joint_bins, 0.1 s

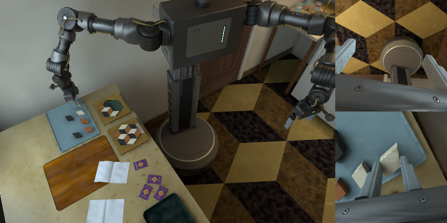R joints 79 129 -130 89 -41 8 -30, -74 -712 42, 0 1 -100, -99 17 0, 29. L joints 105 31 -115 90 -73 13 148, 571 272 206, 0 0 -100, 0 -100 0, 110. Torso joints 889. Base. Camera 947 -482 1108, -57 19 -80, 34 94 -2

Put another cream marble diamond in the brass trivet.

125 131 130 138 129 123 120 43 128 128 128 128 128 128 128 255 128 128 128 128
